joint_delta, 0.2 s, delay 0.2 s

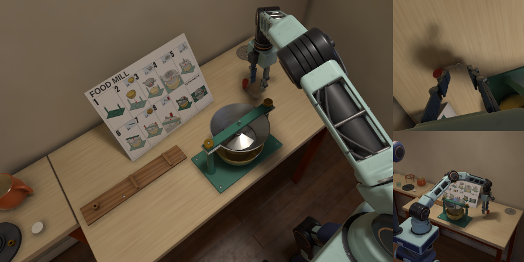R joints 8 63 -35 61 34 65 -123, 618 -273 90, 0 -1 -100, -99 15 -1, 50. Torso joints 375. Base. Camera 164 343 850, 48 -31 -82, -64 -76 -8

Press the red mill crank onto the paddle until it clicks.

R506516509495503489499500 B500500500
